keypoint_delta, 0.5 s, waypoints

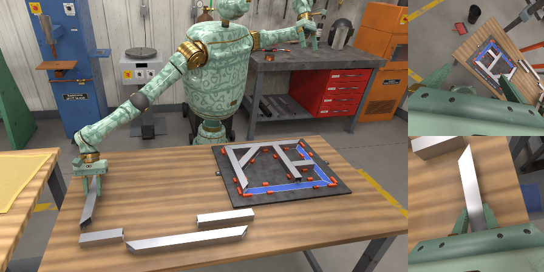R -392 706 688, 8 88 -47, -99 0 -16, 32. L 514 283 1256, 19 82 -54, -75 -24 -62, 110. Base. Camera 739, 2 54 84, 100 -3 0

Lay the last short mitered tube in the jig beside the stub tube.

R533430489482500499546500505 L501500501500500500500501500 B500500500
